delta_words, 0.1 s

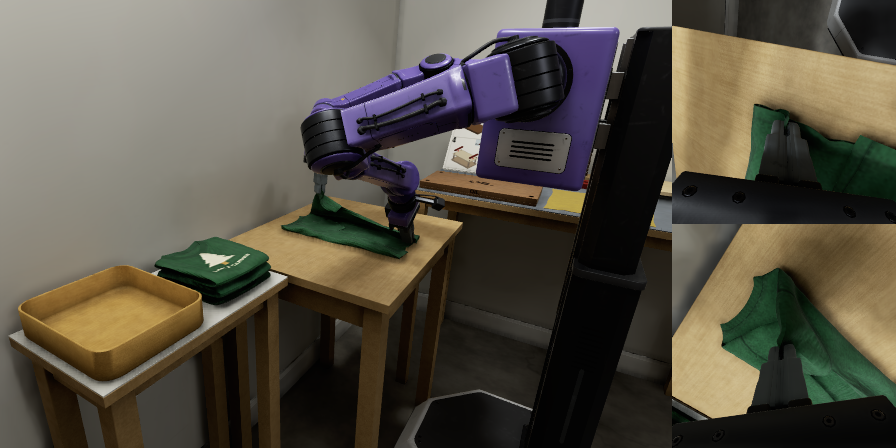R -36 318 1173, -5 100 -7, 92 7 39, 3. L 208 406 1036, 25 87 43, -43 50 -75, 4. Base. Camera 1149, 1 34 94, 100 -4 0

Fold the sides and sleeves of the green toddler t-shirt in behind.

R left 12 down 18 near 24 tipaway 2 cw 5 tipright 2 open 2 L right 0 open 2
